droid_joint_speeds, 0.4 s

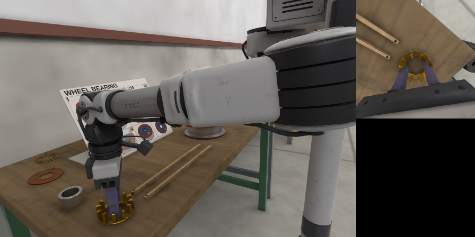R joints -112 93 97 117 92 82 128, 497 351 26, 0 1 -100, -73 68 1, 40. Torso joints 624. Base. Camera 127 597 324, 56 -79 -25, -82 -56 -7

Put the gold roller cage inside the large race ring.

[0.00, 0.15, -0.22, 0.12, -0.23, 0.12, -0.11, 0.61, 0.000, 0.000, 0.000, 0.000]
